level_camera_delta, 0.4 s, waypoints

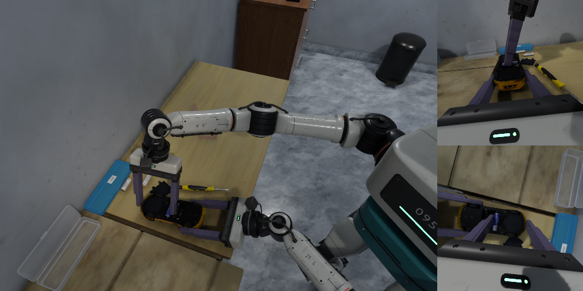R -173 728 406, -10 94 -33, -97 -1 25, 92. L -78 751 382, -93 26 24, 25 0 97, 78. Camera 778, 1 75 66, 100 -1 0

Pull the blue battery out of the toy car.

R500498500499500496510 L500500500501500501490
